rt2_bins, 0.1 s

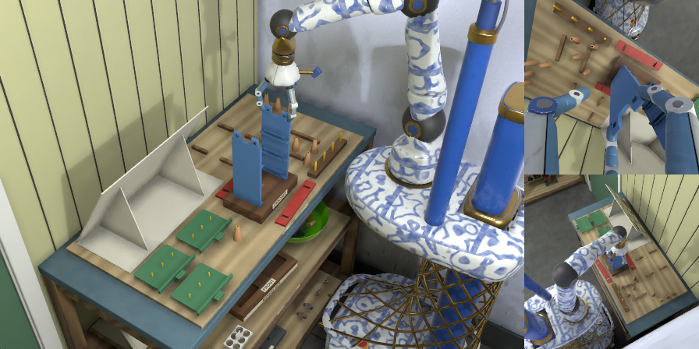R 422 120 279, 1 -1 -100, 0 100 -1, 77, tips 0 -43 147, 41 24 147, -41 24 147. Base. Camera -297 1341 1290, 40 -63 -67, -84 -54 0

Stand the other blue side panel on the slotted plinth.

0 129 127 127 129 129 128 144 128 128 128 128 128 128 128 128 128 128 128 128
